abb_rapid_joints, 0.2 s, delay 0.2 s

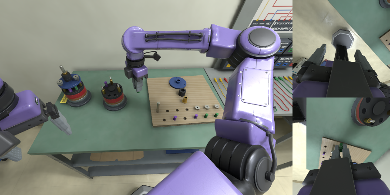R joints 134 52 54 106 -33 -103 -13, 480 -248 190, -1 0 -100, 100 -2 -1, 13. L joints 147 36 71 114 103 108 -145, 349 84 307, 0 0 -100, 0 -100 0, 94. Torso joints 678. Base. Head -34 49. Camera 115 -45 591, 55 -37 -75, -57 -83 0
T_ROB_R: MoveAbsJ [134.4,52.0,53.7,105.8,-32.8,-102.7,-13.0], vmax, fine, tool0;
T_ROB_R: g_MoveTo 12.8;
T_ROB_L: MoveAbsJ [147.4,35.5,70.7,114.1,103.3,107.8,-144.6], vmax, fine, tool0;
T_ROB_L: g_MoveTo 94.0;
Set_torso [677.9];
Set_base [0.0,0.0,0.0];
Set_head [-34.4,48.6];

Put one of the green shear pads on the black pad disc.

T_ROB_R: MoveAbsJ [125.6,31.0,58.7,81.4,-26.7,-102.5,-14.2], vmax, fine, tool0;
T_ROB_R: g_MoveTo 6.8;
T_ROB_L: MoveAbsJ [147.3,35.6,70.7,114.1,103.3,107.8,-144.7], vmax, fine, tool0;
Set_base [0.2,0.1,0.0];
